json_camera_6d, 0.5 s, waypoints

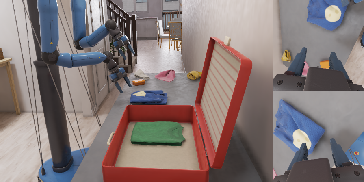R -69 -17 1528, 47 83 29, -77 55 -31, 58. L -49 -237 1626, 52 83 22, -85 46 26, 58. Base. Camera 574, -4 -95 -32
{"right": {"position": [-0.069, -0.017, 1.528], "rotation": [0.422, 0.079, -0.903, -0.774, 0.550, -0.313], "gripper": 0.058}, "left": {"position": [-0.049, -0.237, 1.626], "rotation": [-0.115, 0.326, -0.938, -0.847, 0.462, 0.264], "gripper": 0.058}, "base": [0.000, 0.000, 0.000]}

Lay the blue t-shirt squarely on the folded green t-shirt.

{"right": {"position": [-0.061, -0.013, 1.504], "rotation": [0.810, -0.105, -0.577, -0.490, 0.419, -0.764], "gripper": 0.058}, "left": {"position": [-0.027, -0.196, 1.647], "rotation": [-0.121, 0.330, -0.936, -0.898, 0.366, 0.245], "gripper": 0.058}, "base": [0.000, 0.000, 0.000]}
